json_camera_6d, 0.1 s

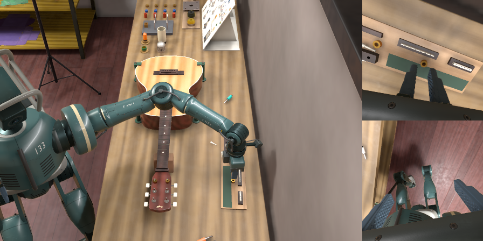R -545 239 1212, 2 72 69, -88 35 -33, 110. L 196 195 1632, 2 71 70, 7 70 -71, 21. Base. Camera 2132, -2 -72 -69
{"right": {"position": [-0.545, 0.239, 1.212], "rotation": [0.482, 0.599, -0.639, -0.876, 0.349, -0.334], "gripper": 0.110}, "left": {"position": [0.196, 0.195, 1.632], "rotation": [0.997, -0.065, 0.034, 0.070, 0.700, -0.710], "gripper": 0.021}, "base": [0.000, 0.000, 0.000]}

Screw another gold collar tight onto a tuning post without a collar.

{"right": {"position": [-0.545, 0.239, 1.212], "rotation": [0.482, 0.599, -0.639, -0.876, 0.349, -0.334], "gripper": 0.110}, "left": {"position": [0.195, 0.195, 1.633], "rotation": [0.997, -0.068, 0.036, 0.073, 0.695, -0.715], "gripper": 0.021}, "base": [0.000, 0.000, 0.000]}
